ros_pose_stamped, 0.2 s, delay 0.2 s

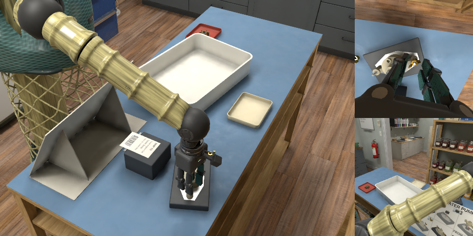R 736 -768 98, 0 1 -100, -52 -86 0, 34. Base. Camera 799 -1484 989, -11 74 -67, 99 14 0
pose: {position: {x: 0.7356, y: -0.7676, z: 0.0978}, orientation: {x: -0.964, y: 0.267, z: 0.002, w: 0.003}}
gripper: {position: 0.0340}
base: {forward: 0.0000, left: 0.0000, turn_left: 0.000}

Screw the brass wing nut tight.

pose: {position: {x: 0.7360, y: -0.7680, z: 0.0991}, orientation: {x: -0.985, y: -0.175, z: 0.000, w: 0.000}}
base: {forward: -0.0001, left: -0.0001, turn_left: 0.000}
